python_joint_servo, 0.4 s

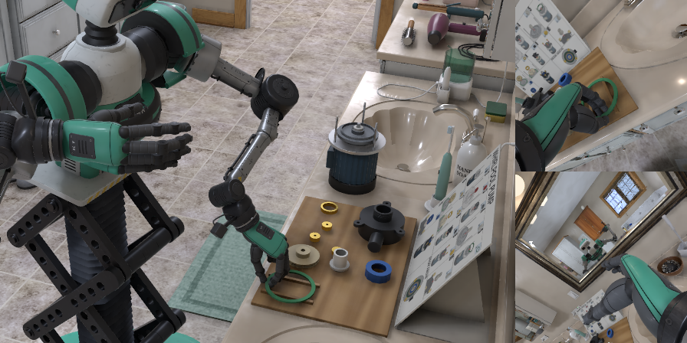R joints 20 51 40 117 -80 67 -111, 426 -334 585, 31 95 -4, 95 -31 6, 96, tips 15 -12 123, 21 106 124, 4 106 125, -13 107 122, -28 104 102. L joints 64 32 -98 110 19 -84 102, 425 46 27, 1 0 -100, -98 -21 -1, 5, tips 15 -38 125, 23 -58 125, 7 -57 126, -10 -40 65, -21 -39 58. Torso joints 283. Base. Camera 1015 -1106 1077, -41 75 -51, 87 50 4
right.servo_j([0.357, 0.896, 0.691, 2.039, -1.399, 1.176, -1.944])
right.gripper.move(0.096)
right.move_thumb(0.015, -0.012, 0.123)
right.move_index(0.021, 0.106, 0.124)
right.move_middle(0.004, 0.106, 0.125)
right.move_ring(-0.013, 0.107, 0.122)
right.move_little(-0.028, 0.104, 0.102)
left.servo_j([1.125, 0.555, -1.711, 1.921, 0.337, -1.466, 1.783])
left.gripper.move(0.005)
left.move_thumb(0.015, -0.038, 0.125)
left.move_index(0.023, -0.058, 0.125)
left.move_middle(0.007, -0.057, 0.126)
left.move_ring(-0.010, -0.040, 0.065)
left.move_little(-0.021, -0.039, 0.058)
torso.move(0.283)
base.move(0.000, 0.000, 0.000)

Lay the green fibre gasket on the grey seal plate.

right.servo_j([0.353, 0.893, 0.692, 2.040, -1.400, 1.176, -1.947])
left.servo_j([1.148, 0.562, -1.704, 1.950, 0.363, -1.487, 1.779])
left.gripper.move(0.000)
left.move_thumb(0.016, -0.050, 0.121)
left.move_index(0.023, -0.054, 0.123)
left.move_middle(0.006, -0.049, 0.123)
left.move_ring(-0.010, -0.040, 0.061)
left.move_little(-0.020, -0.039, 0.055)
torso.move(0.285)
base.move(0.000, 0.000, -0.001)
